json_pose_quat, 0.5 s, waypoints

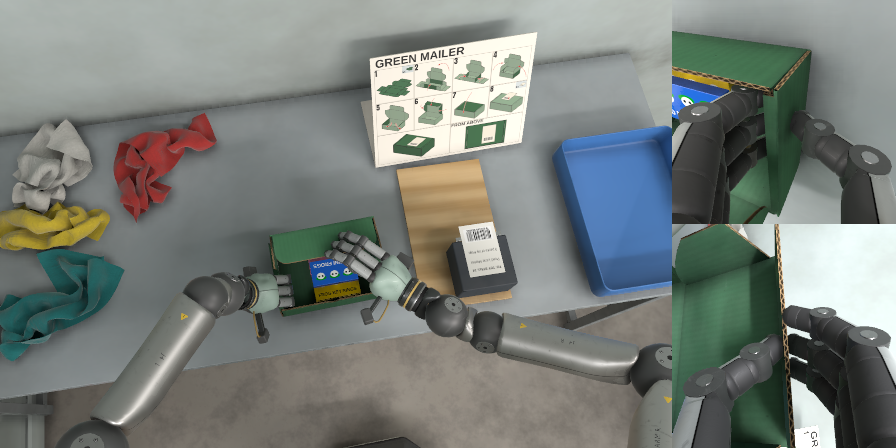R 654 27 224, 70 71 -6, 9 -1 100, 0, tips 0 -7 144, 23 9 146, 0 7 146, -23 6 145. L 626 161 56, 12 -37 -92, 6 93 -36, 5, tips 0 13 144, 23 -9 147, 0 -10 146, -23 -9 146. Base. Camera 351 95 1302, 31 -6 -95, -19 -98 0
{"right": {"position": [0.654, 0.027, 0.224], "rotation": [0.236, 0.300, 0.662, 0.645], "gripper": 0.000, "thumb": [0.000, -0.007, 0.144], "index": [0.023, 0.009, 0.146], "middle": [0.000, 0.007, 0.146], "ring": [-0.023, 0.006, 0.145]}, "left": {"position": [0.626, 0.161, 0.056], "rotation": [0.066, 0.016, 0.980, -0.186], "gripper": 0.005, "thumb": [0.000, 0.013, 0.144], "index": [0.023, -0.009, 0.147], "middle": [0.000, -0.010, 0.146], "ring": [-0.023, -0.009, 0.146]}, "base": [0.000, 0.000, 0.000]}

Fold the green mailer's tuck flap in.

{"right": {"position": [0.681, 0.031, 0.202], "rotation": [0.260, 0.282, 0.657, 0.649], "thumb": [0.000, -0.009, 0.144], "index": [0.023, 0.008, 0.145], "middle": [0.000, 0.008, 0.146], "ring": [-0.023, 0.006, 0.146]}, "left": {"position": [0.627, 0.161, 0.055], "rotation": [0.066, 0.017, 0.980, -0.188], "gripper": 0.000, "thumb": [0.000, -0.011, 0.133], "index": [0.023, 0.009, 0.137], "middle": [0.000, 0.003, 0.139], "ring": [-0.023, 0.010, 0.135]}}
